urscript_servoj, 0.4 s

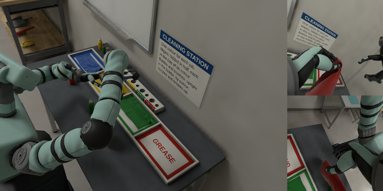R joints 144 69 -98 92 -99 141 -21, 454 -199 382, 40 14 -90, -85 -30 -43, 43, tips 12 11 105, 18 68 106, 4 67 106. L joints 74 41 -33 131 57 -73 149, 461 -58 365, 4 -98 -17, -100 -4 -1, 0, tips 13 -39 103, 18 -45 106, 3 -38 103. Torso joints 173. Base. Camera 104 -780 1066, 47 56 -68, 80 -59 7
servoj([2.5064, 1.1960, -1.7146, 1.6128, -1.7299, 2.4657, -0.3632]) # right
rq_move(117) # right
set_thumb([0.012, 0.011, 0.105]) # right
set_index([0.018, 0.068, 0.106]) # right
set_middle([0.004, 0.067, 0.106]) # right
servoj([1.2978, 0.7071, -0.5745, 2.2872, 0.9978, -1.2771, 2.6088]) # left
rq_move(255) # left
set_thumb([0.013, -0.039, 0.103]) # left
set_index([0.018, -0.045, 0.106]) # left
set_middle([0.003, -0.038, 0.103]) # left
set_torso([0.173])
set_base([0.000, 0.000, 0.0000])

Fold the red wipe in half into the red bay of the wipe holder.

set_thumb([0.013, 0.012, 0.105]) # right
set_middle([0.004, 0.068, 0.106]) # right
set_thumb([0.018, -0.071, 0.082]) # left
set_index([0.015, -0.018, 0.091]) # left
set_middle([0.005, -0.031, 0.098]) # left
